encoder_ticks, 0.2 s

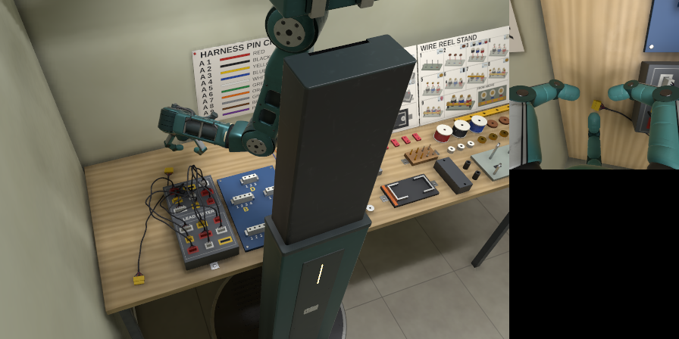R joints -48 5 86 -51 -83 -96, 391 180 886, 16 -10 -98, -82 54 -19, 43, tips 0 -30 137, 26 15 137, -26 15 137. Torso joints 835. Base. Camera -630 386 1924, 61 -26 -75, -38 -93 2
1499,2100,3023,1472,1099,959,43,0,-30,137,26,15,137,-26,15,137,835,0,0,2048

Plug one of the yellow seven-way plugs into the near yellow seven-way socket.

1393,2149,2894,1380,1140,1053,43,0,-30,137,26,15,137,-26,15,137,835,0,0,2048
